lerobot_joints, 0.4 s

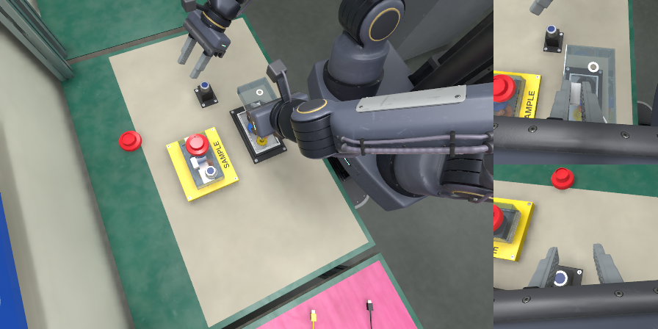R joints 10 17 -19 123 89 16 50, 475 -319 120, 65 16 -75, 24 -97 0, 44. L joints -39 32 -10 111 45 33 85, 378 -114 182, 1 -66 -75, -100 -1 0, 13. Torso joints 499. Camera 562 127 687, -19 -24 -95, -91 42 7
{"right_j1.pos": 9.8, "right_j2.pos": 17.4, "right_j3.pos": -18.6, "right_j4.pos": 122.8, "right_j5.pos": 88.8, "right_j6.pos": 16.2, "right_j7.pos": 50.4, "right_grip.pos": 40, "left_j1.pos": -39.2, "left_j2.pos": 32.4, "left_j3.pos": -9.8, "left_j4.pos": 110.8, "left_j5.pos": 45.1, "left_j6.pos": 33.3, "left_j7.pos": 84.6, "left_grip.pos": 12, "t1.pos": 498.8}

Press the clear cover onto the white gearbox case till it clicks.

{"right_j1.pos": 9.8, "right_j2.pos": 17.3, "right_j3.pos": -18.6, "right_j4.pos": 122.9, "right_j5.pos": 88.9, "right_j6.pos": 16.3, "right_j7.pos": 50.3, "right_grip.pos": 40, "left_j1.pos": -27.0, "left_j2.pos": 42.8, "left_j3.pos": 1.7, "left_j4.pos": 114.4, "left_j5.pos": 56.9, "left_j6.pos": 21.2, "left_j7.pos": 64.4, "left_grip.pos": 0, "t1.pos": 498.9}
